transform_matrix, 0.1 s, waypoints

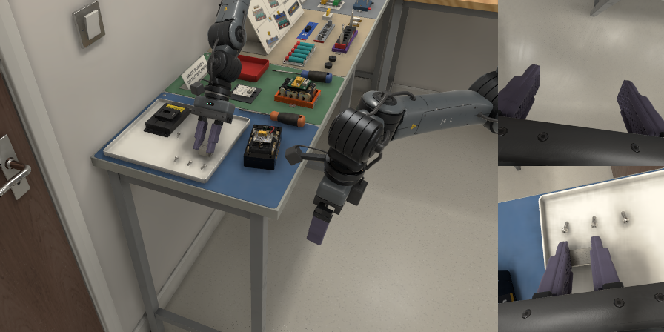R 532 -265 34, 54 35 -76, 54 -84 0, 25. L 500 146 109, 5 -14 -99, -89 -46 2, 94. Base. Camera 954 566 742, -43 -64 -64, -82 57 -1
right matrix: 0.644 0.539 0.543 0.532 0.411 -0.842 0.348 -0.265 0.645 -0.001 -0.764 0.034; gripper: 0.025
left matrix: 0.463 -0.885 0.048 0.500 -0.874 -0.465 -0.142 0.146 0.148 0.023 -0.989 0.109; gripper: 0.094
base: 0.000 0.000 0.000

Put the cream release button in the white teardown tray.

right matrix: 0.643 0.539 0.544 0.532 0.412 -0.842 0.347 -0.265 0.645 0.001 -0.764 0.028; gripper: 0.044
left matrix: 0.463 -0.885 0.049 0.500 -0.874 -0.465 -0.142 0.146 0.149 0.023 -0.989 0.108
